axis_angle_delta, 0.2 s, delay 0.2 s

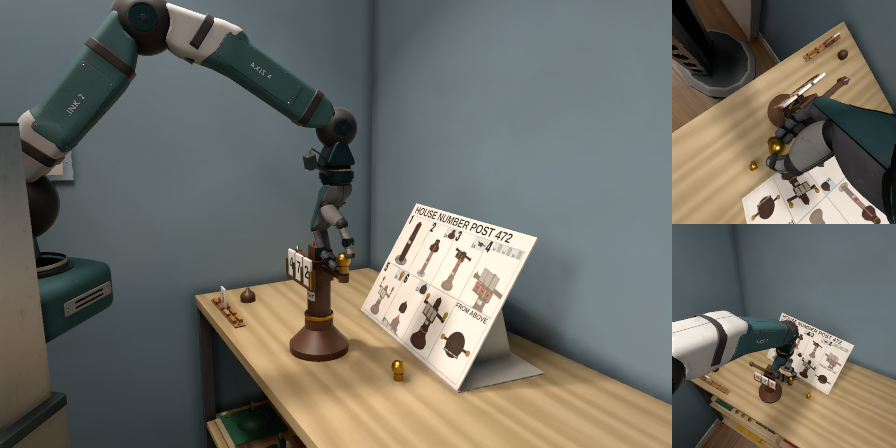R 276 -471 1039, -39 -46 -80, 52 60 -60, 30, tips 15 24 125, 24 70 126, 6 69 125. Base. Camera -612 -610 1278, 97 16 -19, 17 -99 0

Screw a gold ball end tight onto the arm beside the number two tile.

position: 0.0 0.0 0.0; rotation: 0.16 0.09 -0.98 0.5; gripper: 2.0; thumb: 0.0 0.4 0.0; index: 0.0 -0.7 0.0; middle: 0.0 -0.5 0.0
base: 0.0 0.0 0.0
